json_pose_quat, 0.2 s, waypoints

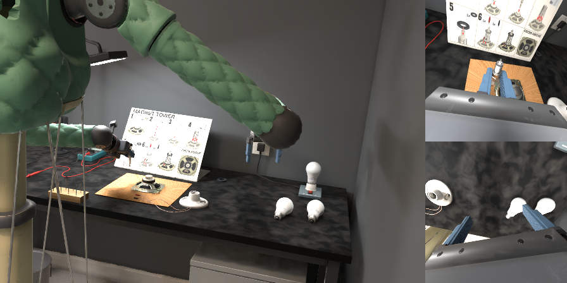R 672 -611 200, 0 0 -100, 47 -88 0, 110. L 691 -54 134, 84 -21 -51, -19 -98 10, 18. Base. Camera -1024 -777 659, 95 21 -23, 23 -97 8
{"right": {"position": [0.672, -0.611, 0.200], "rotation": [0.001, 0.970, 0.241, 0.000], "gripper": 0.110}, "left": {"position": [0.691, -0.054, 0.134], "rotation": [0.089, 0.866, -0.059, 0.488], "gripper": 0.018}, "base": [0.000, 0.000, 0.000]}

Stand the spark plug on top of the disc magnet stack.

{"left": {"position": [0.681, -0.108, 0.135], "rotation": [0.086, 0.840, -0.098, 0.527], "gripper": 0.000}}
